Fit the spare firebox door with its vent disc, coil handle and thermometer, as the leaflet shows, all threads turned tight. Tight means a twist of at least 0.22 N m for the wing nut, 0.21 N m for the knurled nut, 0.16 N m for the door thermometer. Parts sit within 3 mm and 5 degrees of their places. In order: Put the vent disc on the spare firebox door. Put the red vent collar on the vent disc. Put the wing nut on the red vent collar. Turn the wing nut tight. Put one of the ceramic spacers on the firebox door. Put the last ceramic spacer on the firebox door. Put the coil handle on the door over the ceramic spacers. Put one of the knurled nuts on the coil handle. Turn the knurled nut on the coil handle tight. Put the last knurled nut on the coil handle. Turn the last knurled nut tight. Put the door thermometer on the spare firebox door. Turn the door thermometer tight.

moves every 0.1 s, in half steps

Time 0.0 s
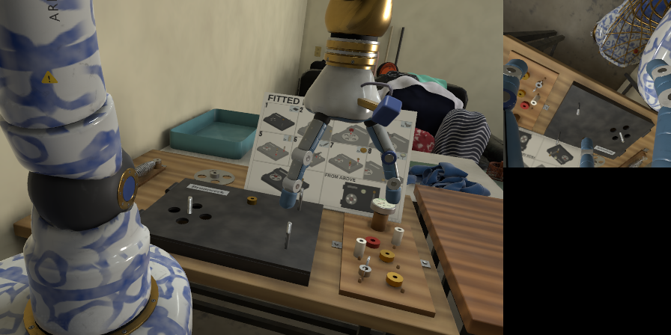C520 R526543361500600500404500527142t500418647i571541647m429541647e457462322

hold
R500494500
R500480500e500482500
R500464500e500464500
R500452500e500454500
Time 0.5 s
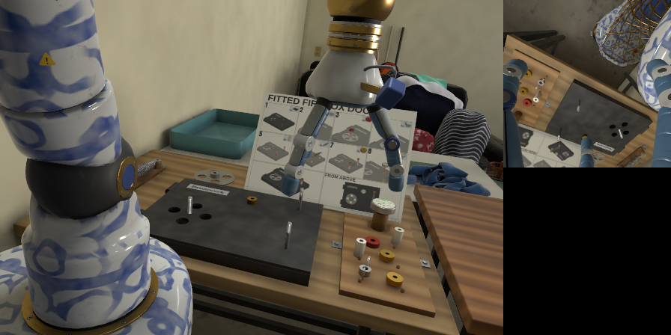C520 R526538361500600500404500527142t500418647i571541647m429541647e457459322

R500448500e498456499
R500452500e498458499
R500462500e502458501
R500480500e502464504
hold
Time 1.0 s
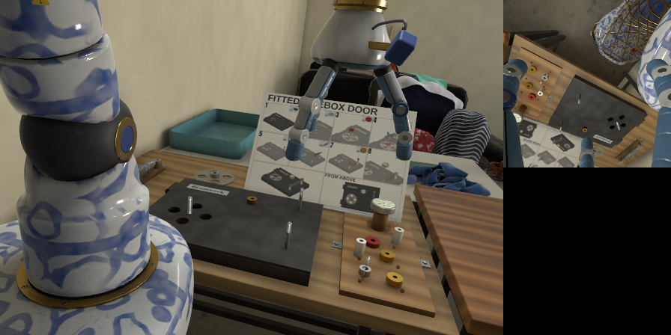C520 R526528361500600500404500527142t500418647i571541647m429541647e457448322

R500500500
hold
hold
hold
B503497500
B509492500
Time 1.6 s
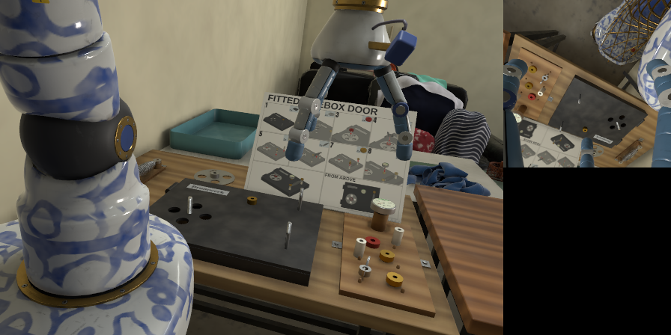C520 R526528361500600500404500527142t500418647i571541647m429541647e457448322

B513489500
B509493500
hold
hold
hold
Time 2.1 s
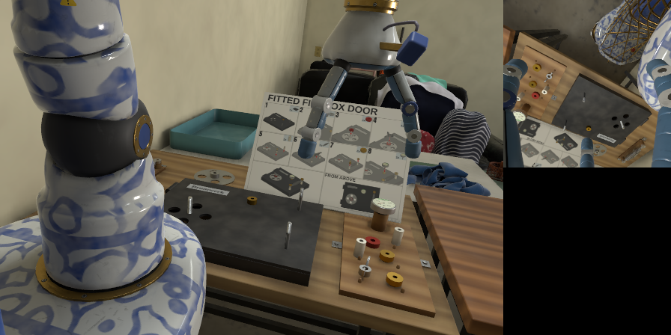C520 R530528364500600500404500527142t500418647i571541647m429541647e461447325

hold
hold
hold
hold
R491508524500518500500t500501500i499500500m501500500
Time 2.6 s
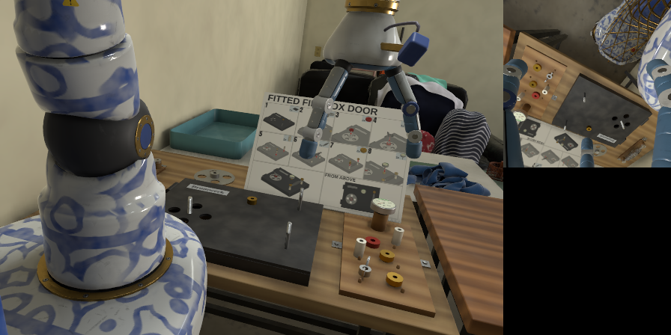C520 R530528364500600500404500527142t500418647i571541647m429541647e461447325

R480518553500536500500t500507500i494497500m506497500
R470528586500558500500t500512500i490494500m510494500
R461536607501574498500t500511500i491494500m509494500
R455542620503584500500t500509499i491495499m509495499
R453542626503588500500t500506500i491495500m509495500
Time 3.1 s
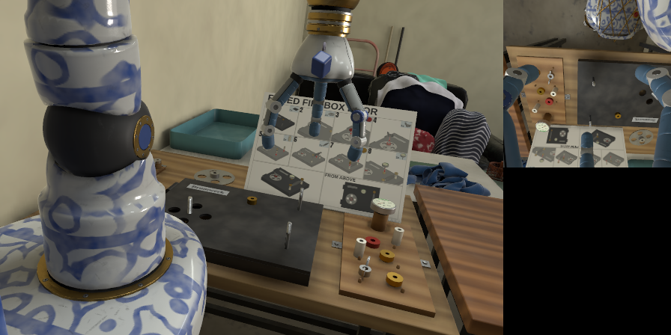C520 R523535384501600499426501567123t500431647i560534647m440535647e462445340

R452542628502588501500t500505500i490495500m510495500
R451544629502590501500t500505500i490494500m510494500
R452544628504588501500t500507500i490494500m510494500
R453542629506588499500t500508500i490494500m510494500
R453542629503590500500t500508500i490494500m510494500
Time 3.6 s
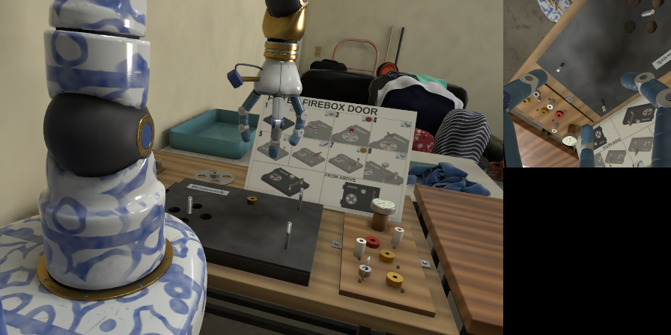C520 R509548420500600499507501600090t500442647i544525647m456525647e464446365

R453544629503590500500t500508500i490494500m510494500
R452544631504590501500t500508500i490494500m510494500e477538609
R451542629504588501500t500508500i489494500m511494500
R451542629503588500500t500511500i489494500m511494500
R453544629504588498500t500512500i495497500m505497500
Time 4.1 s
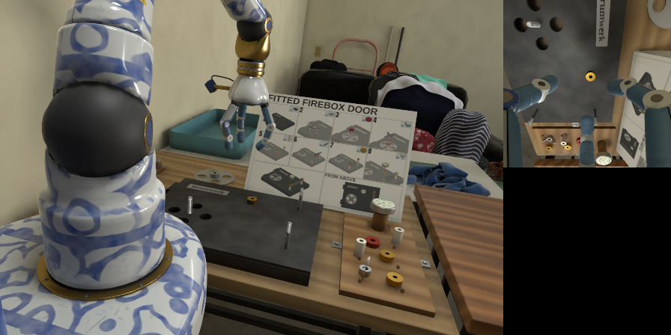C520 R496560454500600498577501563058t500455647i528516647m472517647e458457395

R453544629504590498500t500512500i496498500m504497500
R452542631506590499500t500512500
R453544629504588501500t500506499i490494497m510494497
R453546626504584501500t500502500i499499500m501500500
R458554610503568500500t500503499i497498499m502499499
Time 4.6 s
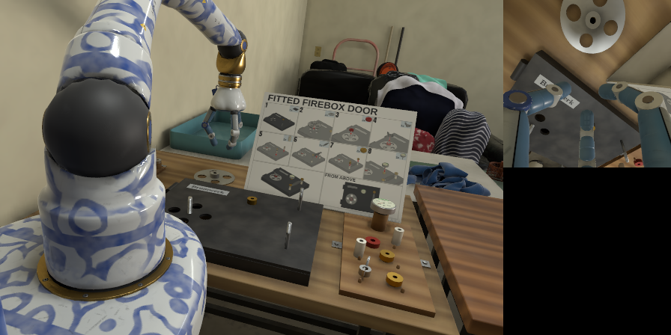C520 R484572487500600499599500487036t500470646i521512646m479512646e451481419

R467564589503550500500t500502500i504502501m496502501
R478574567506530499500
R483580548506514499500
R488570531
R493552522
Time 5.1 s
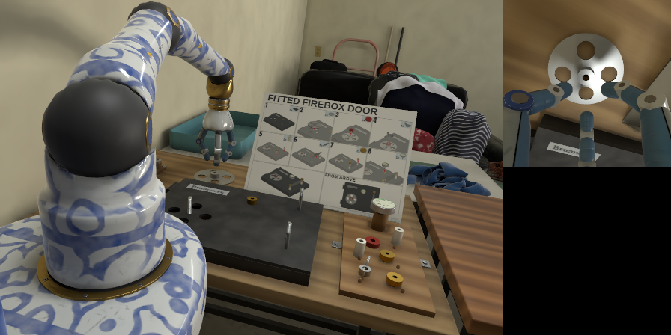C520 R478591503500600499593499462040t500472646i524514647m476513647e452504430

R497528513
R498512506
hold
hold
hold
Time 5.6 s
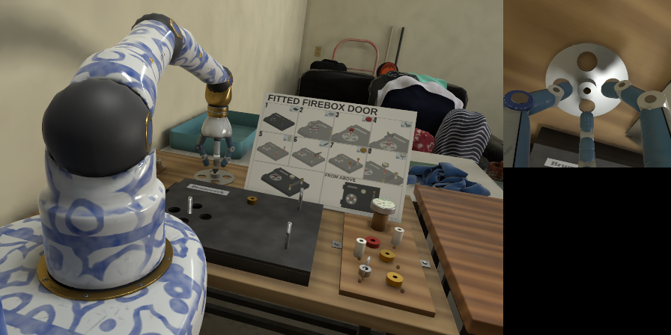C520 R477595505500600500593500463040t500472646i524514647m476514647e453507431

R501506498
R501516498
R501520498
R500518500
R500520500
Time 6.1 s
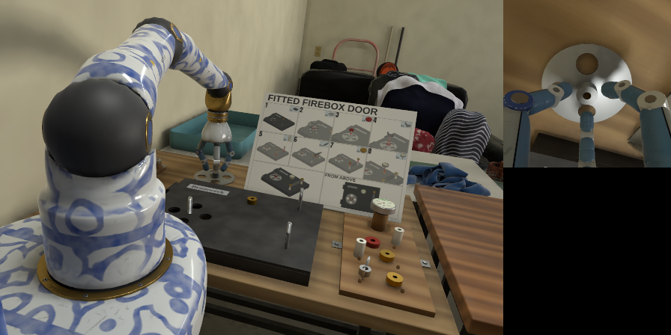C520 R477599505500600500593500463040t500472646i524514647m476514647e453509431

R500520500
hold
R501502498
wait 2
R500500500t500502500i498499500m502499500
Rt500504500i496498500m504498500
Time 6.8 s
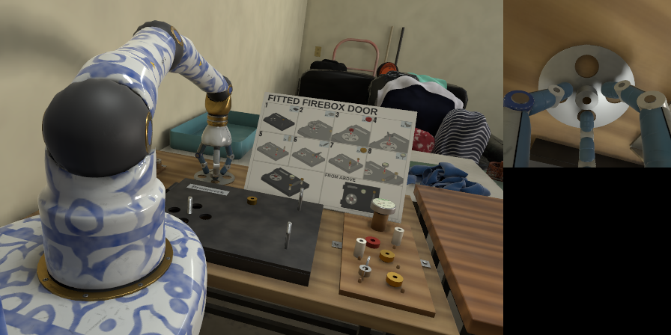C520 R477602505500600500593500463038t500473646i523513647m477513647e453510432

Rt500504500i496498500m504498500
Rt500504500i496498500m504498500
Rt500504500i496498500m504498500
Rt500504500i496498500m504498500
Rt500504500i496497500m504498500
